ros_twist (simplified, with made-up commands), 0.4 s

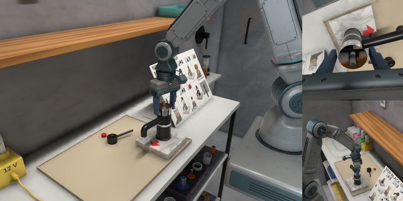R 455 99 966, 0 0 -100, 26 96 0, 69. Base. Camera 37 789 1378, 52 -74 -43, -82 -57 0

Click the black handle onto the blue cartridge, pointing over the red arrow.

twist: {linear: {x: 0.000, y: 0.000, z: 0.030}, angular: {x: 0.00, y: 0.00, z: 0.00}}
gripper: {position: 0.069}
cmd_vel: {linear: {x: 0.000, y: 0.000}, angular: {z: 0.000}}
